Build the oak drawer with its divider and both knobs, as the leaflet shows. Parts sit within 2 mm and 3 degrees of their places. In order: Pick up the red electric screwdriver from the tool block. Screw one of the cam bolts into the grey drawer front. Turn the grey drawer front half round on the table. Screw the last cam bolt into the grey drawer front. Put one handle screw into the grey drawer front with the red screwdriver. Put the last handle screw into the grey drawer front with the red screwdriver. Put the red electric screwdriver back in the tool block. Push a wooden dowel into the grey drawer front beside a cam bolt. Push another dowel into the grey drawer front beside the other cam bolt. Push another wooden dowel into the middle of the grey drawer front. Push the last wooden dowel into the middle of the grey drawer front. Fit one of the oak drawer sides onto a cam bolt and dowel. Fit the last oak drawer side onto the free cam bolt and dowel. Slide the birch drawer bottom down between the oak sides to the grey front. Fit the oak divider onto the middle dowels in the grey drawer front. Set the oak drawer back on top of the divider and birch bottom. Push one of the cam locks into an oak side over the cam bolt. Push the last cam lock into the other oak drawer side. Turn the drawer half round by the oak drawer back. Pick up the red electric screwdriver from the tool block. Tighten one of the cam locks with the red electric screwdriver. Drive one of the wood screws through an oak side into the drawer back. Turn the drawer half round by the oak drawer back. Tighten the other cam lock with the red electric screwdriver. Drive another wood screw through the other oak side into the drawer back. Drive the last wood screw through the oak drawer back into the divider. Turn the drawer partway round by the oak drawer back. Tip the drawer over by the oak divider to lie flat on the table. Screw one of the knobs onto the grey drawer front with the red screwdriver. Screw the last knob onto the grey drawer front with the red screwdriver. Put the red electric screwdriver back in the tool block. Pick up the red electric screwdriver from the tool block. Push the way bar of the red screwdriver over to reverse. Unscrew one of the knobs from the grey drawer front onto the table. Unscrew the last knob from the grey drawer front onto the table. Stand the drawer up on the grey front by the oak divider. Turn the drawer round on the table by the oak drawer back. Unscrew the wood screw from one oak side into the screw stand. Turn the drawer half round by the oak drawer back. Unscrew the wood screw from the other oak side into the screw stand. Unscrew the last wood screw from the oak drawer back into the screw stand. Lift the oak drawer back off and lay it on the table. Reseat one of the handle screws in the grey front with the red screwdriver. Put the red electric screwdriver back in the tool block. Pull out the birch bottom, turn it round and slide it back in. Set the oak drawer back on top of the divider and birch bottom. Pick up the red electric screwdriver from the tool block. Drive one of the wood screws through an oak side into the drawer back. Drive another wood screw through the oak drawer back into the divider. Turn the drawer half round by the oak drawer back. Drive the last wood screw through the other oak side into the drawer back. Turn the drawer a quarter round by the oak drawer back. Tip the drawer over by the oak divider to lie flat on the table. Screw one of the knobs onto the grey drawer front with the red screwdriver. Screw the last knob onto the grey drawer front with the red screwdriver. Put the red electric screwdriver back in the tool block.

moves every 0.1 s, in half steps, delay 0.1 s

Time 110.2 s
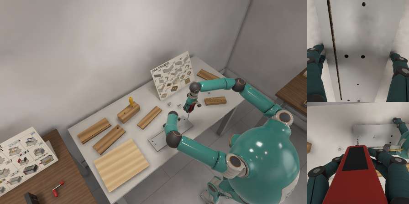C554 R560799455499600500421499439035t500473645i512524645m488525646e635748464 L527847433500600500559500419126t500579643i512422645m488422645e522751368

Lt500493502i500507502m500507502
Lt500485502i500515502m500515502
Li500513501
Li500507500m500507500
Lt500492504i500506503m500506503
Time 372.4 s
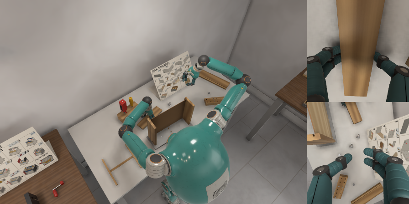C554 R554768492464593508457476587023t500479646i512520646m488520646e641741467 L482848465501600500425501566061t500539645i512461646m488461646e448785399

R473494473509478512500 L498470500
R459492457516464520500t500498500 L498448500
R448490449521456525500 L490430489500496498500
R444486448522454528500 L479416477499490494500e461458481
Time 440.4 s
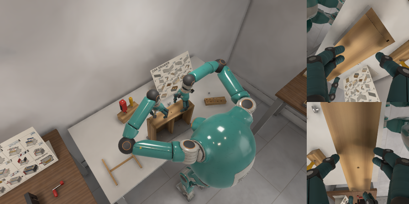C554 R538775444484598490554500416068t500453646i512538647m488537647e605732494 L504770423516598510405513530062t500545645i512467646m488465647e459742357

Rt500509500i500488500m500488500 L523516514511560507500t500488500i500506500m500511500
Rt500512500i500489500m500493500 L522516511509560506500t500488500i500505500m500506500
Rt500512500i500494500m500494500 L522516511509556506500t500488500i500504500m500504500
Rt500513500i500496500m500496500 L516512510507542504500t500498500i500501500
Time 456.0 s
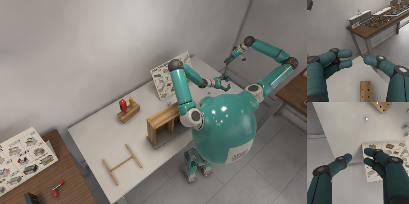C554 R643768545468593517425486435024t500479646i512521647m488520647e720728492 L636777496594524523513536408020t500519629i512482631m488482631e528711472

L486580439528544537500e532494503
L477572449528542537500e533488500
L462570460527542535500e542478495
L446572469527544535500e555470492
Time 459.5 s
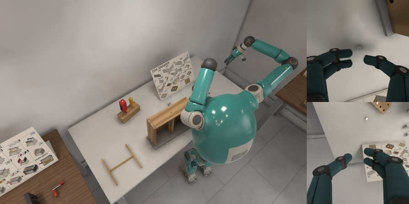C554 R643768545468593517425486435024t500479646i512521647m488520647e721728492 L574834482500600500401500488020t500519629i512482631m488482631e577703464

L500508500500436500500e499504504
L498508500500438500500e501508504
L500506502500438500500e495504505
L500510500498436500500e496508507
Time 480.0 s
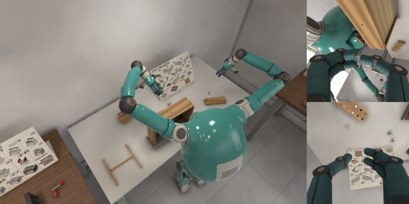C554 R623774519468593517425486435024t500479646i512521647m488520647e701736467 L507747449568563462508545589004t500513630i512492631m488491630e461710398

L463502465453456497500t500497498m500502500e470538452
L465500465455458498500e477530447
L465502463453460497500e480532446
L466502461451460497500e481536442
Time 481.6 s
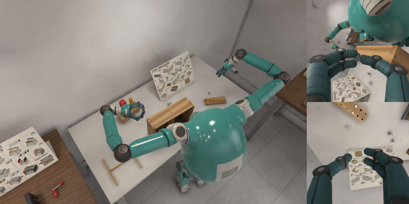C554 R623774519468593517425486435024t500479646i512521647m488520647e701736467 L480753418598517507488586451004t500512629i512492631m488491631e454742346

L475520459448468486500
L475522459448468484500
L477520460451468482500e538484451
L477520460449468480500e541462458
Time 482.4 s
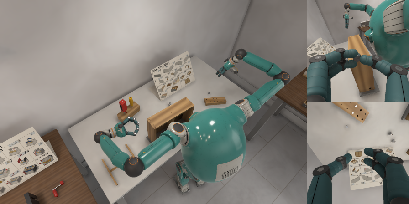C554 R623774519468593517425486435024t500479646i512521647m488520647e701736467 L469763401588512546543522413004t500512629i512492630m488491631e470736326

L487556476470480487500e505450522
L493582486481488492500e480472534
L497606493e460502540
L499620498e446524545
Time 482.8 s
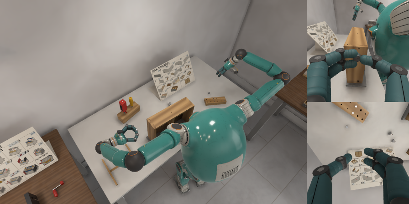C554 R623774519468593517425486435024t500479646i512521647m488520647e701736467 L466776397582513556556500417004t500512629i512491630m488491631e472726329

L500622500e442534556
L500618500e437530576
L500622500e431542595
L500622500
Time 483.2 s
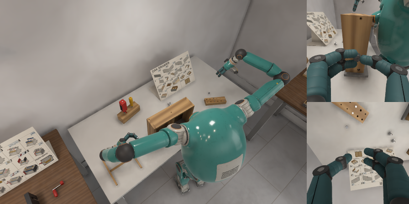C554 R623774519468593517425486435024t500479646i512521647m488520647e701736467 L466803397582513555556500417004t500512629i512491630m488491631e459732343

L500622500
L502618500e463588563
L513606507
L529592517
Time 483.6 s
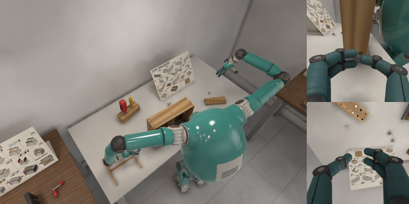C554 R623774519468593517425486435024t500479646i512521647m488520647e701736467 L467828397582513555556500417004t500512629i512492630m488491631e447748361

L548560532
L559532538
L541512528
hold
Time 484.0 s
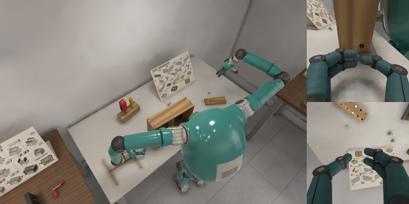C554 R623774519468593517425486435024t500479646i512521647m488520647e701736467 L476840403582513555556500417004t500512629i512492630m488491631e445759366

L500500500
hold
L502500500
L512502509
L523504516
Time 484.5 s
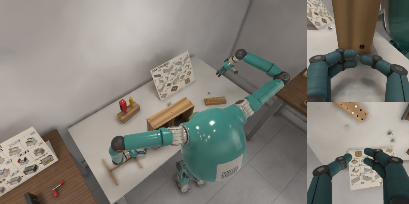C554 R623774519468593517425486435024t500479646i512521647m488520647e701736467 L478840404582513555556501417004t500512629i512492630m488491631e445759366

L518502512
hold
hold
hold
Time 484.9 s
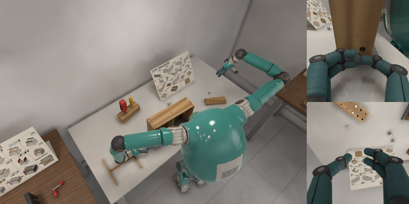C554 R623774519468593517425486435024t500479646i512521647m488520647e701736467 L481840406582513556556501417004t500512629i512492630m488491631e445759366

L512498501
L526494504
L532490505
L530492505
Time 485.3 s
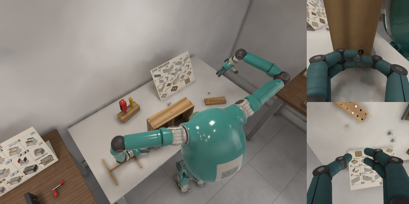C554 R623774519468593517425486435024t500479646i512521647m488520647e701736467 L484840407582514556556500417004t500512629i512491630m488491631e445758366

L518496502
L506498501
hold
L500500500
hold
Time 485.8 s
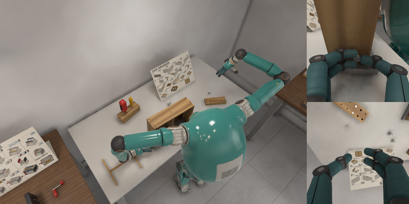C554 R623774519468593517425486435024t500479646i512521647m488520647e701736467 L488839407582514555556500417004t500512629i512491630m488491631e445757365

L502502500
L504504501
L505504503
L507504504
L507504504
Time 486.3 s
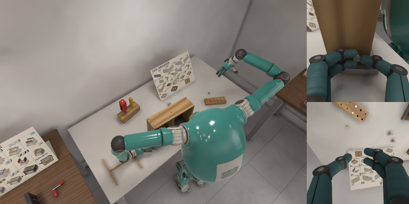C554 R623774519468593517425486435024t500479646i512521647m488520647e701736467 L488839408582514555556500417004t500512629i512491630m488491631e445757366

L507504504
L507504504
L507504504
L507504504
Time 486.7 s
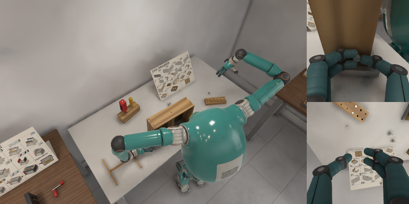C554 R623774519468593517425486435024t500479646i512521647m488520647e701736467 L490840408582514556556500417003t500512629i512491630m488492631e445758366

L498500500
hold
L500498500
hold
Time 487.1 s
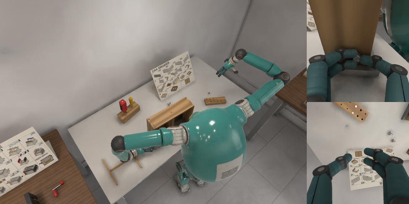C554 R623774519468593517425486435024t500479646i512521647m488520647e701736467 L490840408582514556556500417003t500512629i512491630m488492631e445758366

hold
hold
L498504500
L497508497
L497508497
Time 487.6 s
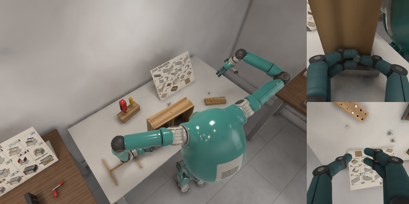C554 R623774519468593517425486435024t500479646i512521647m488520647e701736467 L490841408582514555556500417003t500512629i512491630m488492631e445758366

hold
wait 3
L500498500
hold
hold
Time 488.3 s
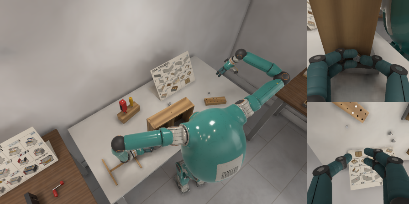C554 R623774519468593517425486435024t500479646i512521647m488520647e701736467 L489841408582514555556500417003t500512629i512491630m488492631e445759366

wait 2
L501500502
L505500503
L505500503
L505500503
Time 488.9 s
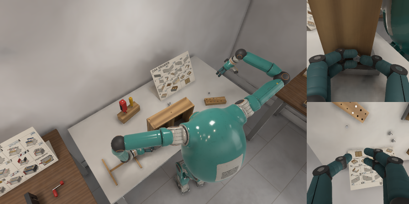C554 R623774519468593517425486435024t500479646i512521647m488520647e701736467 L490841408582514556556500417003t500512629i512491630m488492631e445759366

L507500504
L500500500
hold
hold
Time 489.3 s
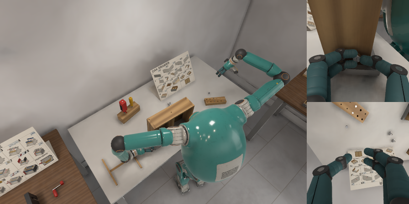C554 R623774519468593517425486435024t500479646i512521647m488520647e701736467 L490841409582513556556500417003t500512629i512491630m488491630e445759366

hold
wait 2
L499502498
L495502497
hold
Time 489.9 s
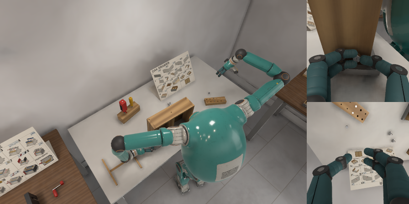C554 R623774519468593517425486435024t500479646i512521647m488520647e701736467 L490841409582513555556500417003t500512629i512491630m488491630e445759366

hold
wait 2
L500502500
hold
L500500500
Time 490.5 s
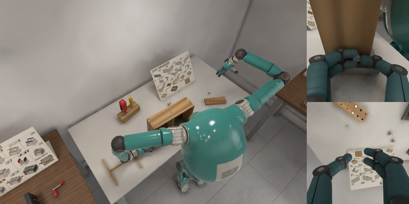C554 R623774519468593517425486435024t500479646i512521647m488520647e701736467 L489842408582514555556500417003t500512629i512491630m488491630e445760367

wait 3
L502500500
L503500503
L503500503
L505500503
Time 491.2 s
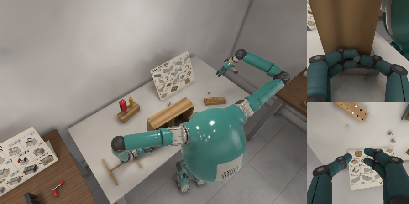C554 R623774519468593517425486435024t500479646i512521647m488520647e701736467 L490842408582514556556500417003t500512629i512491630m488491630e445760367

L505500503
L505500503
L505500503
L500498500
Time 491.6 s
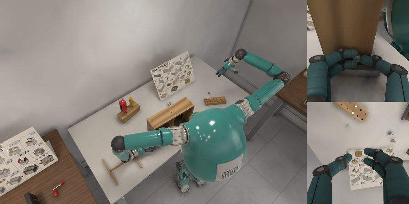C554 R623774519468593517425486435024t500479646i512521647m488520647e701736467 L491842409582514555556500417003t500512629i512491630m488491631e445760367

hold
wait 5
L502500500
L501500502
L503500503
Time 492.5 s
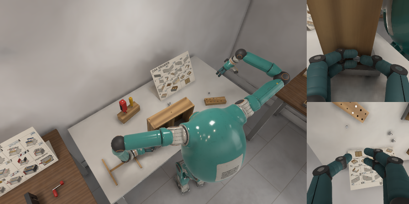C554 R623774519468593517425486435024t500479646i512521647m488520647e701736467 L491842409582513556556500417004t500512629i512491630m488491631e445760367

hold
L500500500
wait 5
Lt500498499i500501500m500502499
Lt500499500m500501500
Lt500501500i500499500m500499500
Lt500502500i500498500m500498500
Lt500503500i500496500m500497500
Lt500504500i500495500m500496500
Lt500505500i500492500m500493499
Lt500503500i500492501
